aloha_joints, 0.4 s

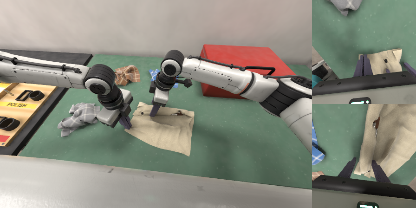R joints 75 15 -82 93 78 -81 -13, 434 50 823, 1 24 -97, -100 1 0, 63. L joints 95 47 -107 128 86 -74 -26, 333 152 820, -3 -6 -100, 96 -29 -1, 2. Torso joints 310. Base. Head 6 54. Camera 142 7 1269, 58 6 -81, 10 -99 0
[1.654, 0.815, -1.873, 2.234, 1.502, -1.288, -0.450, 0.02, 1.302, 0.255, -1.435, 1.620, 1.365, -1.406, -0.225, 0.49, 0.310, 0.000, 0.000, 0.000, 0.101, 0.949]

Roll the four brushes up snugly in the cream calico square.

[1.649, 0.809, -1.868, 2.282, 1.478, -1.290, -0.300, 0.04, 1.302, 0.255, -1.435, 1.620, 1.365, -1.406, -0.225, 0.49, 0.310, 0.000, 0.000, 0.000, 0.101, 0.949]
